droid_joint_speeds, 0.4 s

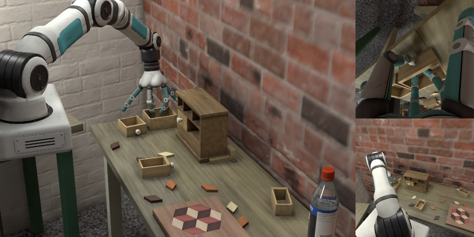R joints -47 67 56 -10 65 139, 545 455 774, 1 -22 -98, 4 -97 22, 36, tips 0 -26 147, 109 -36 133, 16 21 147, -15 21 146, -113 -36 129. Torso joints 647. Base. Camera 19 -1410 1579, 29 87 -40, 95 -31 0

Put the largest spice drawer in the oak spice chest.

[0.00, 0.02, -0.01, 0.00, -0.01, 0.01, 0.83, 0.000, 0.004, 0.001, 0.000, 0.000, 0.000, -0.003, -0.003, 0.001, 0.002, -0.002, 0.001, 0.000, 0.000, 0.000, 0.000, 0.000, 0.000, 0.000]
